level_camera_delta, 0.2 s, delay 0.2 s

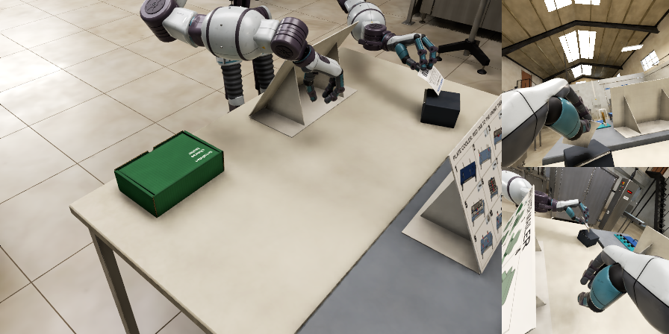R 210 654 1146, 0 99 17, 99 -3 16, 18, tips 21 38 153, 30 77 155, 6 77 155. L 576 650 1326, 30 51 -80, -54 79 30, 0, tips 21 -51 151, 30 -65 154, 6 -75 153. Base. Camera 1618, 0 63 77, 100 0 0

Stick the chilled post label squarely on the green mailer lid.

R500501500500500500501t500500500i500500500m500500500 L507478510500500500500t503490496i499510496m500502499 B500500500
